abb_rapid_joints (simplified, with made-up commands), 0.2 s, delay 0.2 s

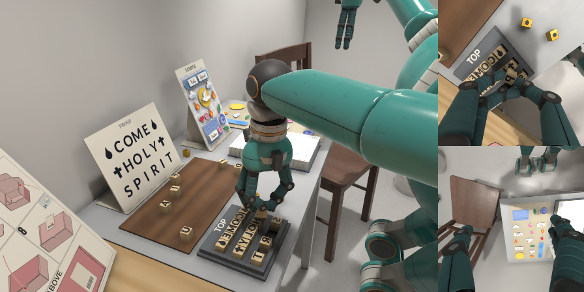R joints 154 90 -77 127 134 -104 -14, 328 -216 1044, 0 0 -100, 0 100 0, 126, tips 0 -75 146, 12 74 147, -12 74 147. L joints 144 124 -110 132 -81 88 -98, 351 404 847, 1 1 -100, -69 -72 -1, 0, tips 0 13 145, 12 -17 147, -12 9 131. Torso joints 329. Base. Camera 195 842 1223, 43 -77 -47, -88 -47 -4
T_ROB_R: MoveAbsJ [154.4,90.3,-76.7,126.7,133.7,-104.2,-14.5], v10, fine, tool0;
T_ROB_R: g_MoveTo 126.1;
T_ROB_R: Set_thumb [0.0,-74.9,145.6];
T_ROB_R: Set_index [11.5,73.6,146.7];
T_ROB_R: Set_middle [-11.5,73.6,146.7];
T_ROB_L: MoveAbsJ [143.9,123.7,-109.9,132.0,-81.4,88.1,-98.1], v10, fine, tool0;
T_ROB_L: g_MoveTo 0.0;
T_ROB_L: Set_thumb [0.0,12.7,145.5];
T_ROB_L: Set_index [11.5,-16.5,147.2];
T_ROB_L: Set_middle [-11.5,9.0,130.7];
Set_torso [328.9];
Set_base [0.0,0.0,0.0];

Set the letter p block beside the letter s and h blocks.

T_ROB_R: MoveAbsJ [154.3,90.3,-76.7,126.7,133.6,-104.1,-14.5], v10, fine, tool0;
T_ROB_L: MoveAbsJ [146.3,130.1,-111.3,134.8,-83.1,90.9,-123.8], v150, fine, tool0;
T_ROB_L: g_MoveTo 0.1;
T_ROB_L: Set_thumb [0.0,5.4,142.4];
T_ROB_L: Set_index [11.5,-12.3,145.9];
T_ROB_L: Set_middle [-11.5,10.9,129.8];
Set_base [-0.1,-0.1,0.0];
